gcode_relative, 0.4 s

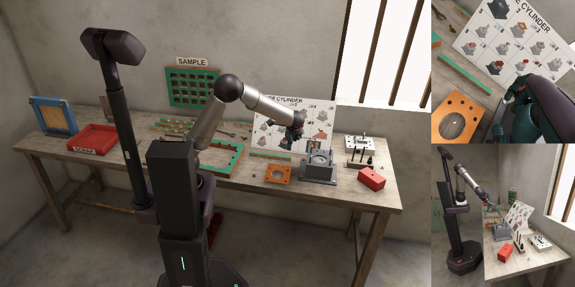R 354 -427 182, 0 0 -100, 99 -12 0, 28, tips 15 17 113, 16 76 113, 6 43 73, -10 40 65, -21 39 59. Base. Camera -897 -283 1055, 81 13 -57, 12 -99 -5

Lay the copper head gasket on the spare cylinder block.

G91 G1 X29.0 Y21.9 Z-76.5 A0.2 B0.2 C-2.0 S34.1
M100 (thumb) -0.9 -1.0 -3.2
M100 (index) -0.5 2.0 -0.1
M100 (middle) 0.0 0.1 1.5
M100 (ring) 0.0 -0.1 0.5
M100 (little) -0.4 0.0 0.0
